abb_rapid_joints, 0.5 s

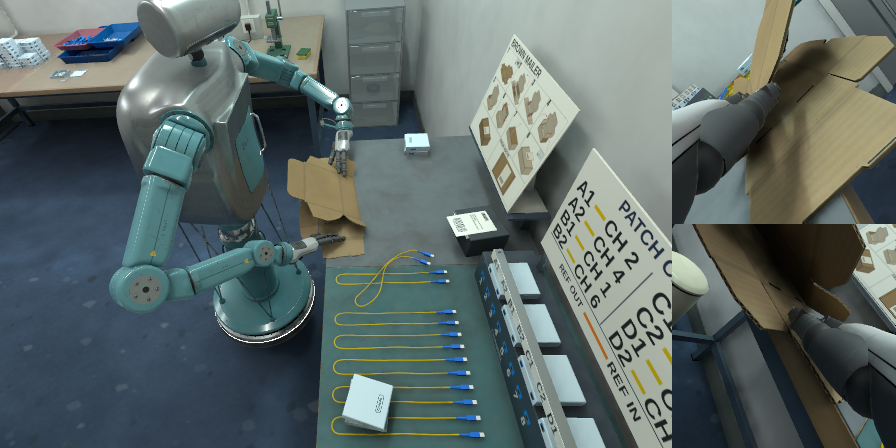R joints -23 60 -22 127 -1 -22 32, 323 -238 763, 28 7 -96, 76 59 26, 29, tips 55 104 74, 27 143 96, 4 153 102. L joints 40 55 -59 96 113 -50 -80, 397 179 787, 1 -28 -96, -1 96 -28, 31, tips 55 -104 74, 24 -147 92, 5 -152 103. Torso joints 292. Base. Camera 456 -878 1621, -7 68 -73, 100 2 -7
T_ROB_R: MoveAbsJ [-22.8,60.1,-22.0,127.5,-1.3,-22.1,32.4], vmax, fine, tool0;
T_ROB_R: g_MoveTo 29.2;
T_ROB_R: Set_thumb [55.0,103.9,74.0];
T_ROB_R: Set_index [26.8,142.8,96.5];
T_ROB_R: Set_middle [4.3,153.3,102.2];
T_ROB_L: MoveAbsJ [40.0,54.9,-59.4,96.0,112.8,-50.2,-80.5], vmax, fine, tool0;
T_ROB_L: g_MoveTo 30.6;
T_ROB_L: Set_thumb [55.2,-103.8,74.4];
T_ROB_L: Set_index [24.4,-146.8,92.2];
T_ROB_L: Set_middle [5.1,-151.8,103.4];
Set_torso [292.4];
Set_base [0.0,0.0,0.0];

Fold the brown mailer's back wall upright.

T_ROB_R: MoveAbsJ [-21.7,60.5,-23.2,127.6,-0.6,-23.5,32.1], vmax, fine, tool0;
T_ROB_R: g_MoveTo 26.1;
T_ROB_R: Set_thumb [55.1,103.8,74.1];
T_ROB_R: Set_index [26.8,139.3,101.5];
T_ROB_R: Set_middle [4.7,149.4,106.5];
T_ROB_L: MoveAbsJ [39.5,56.3,-57.1,98.0,113.1,-47.0,-76.1], vmax, fine, tool0;
T_ROB_L: g_MoveTo 13.6;
T_ROB_L: Set_thumb [55.0,-104.0,74.2];
T_ROB_L: Set_index [26.4,-112.4,119.1];
T_ROB_L: Set_middle [4.7,-152.7,102.7];
Set_base [-0.1,0.0,0.0];
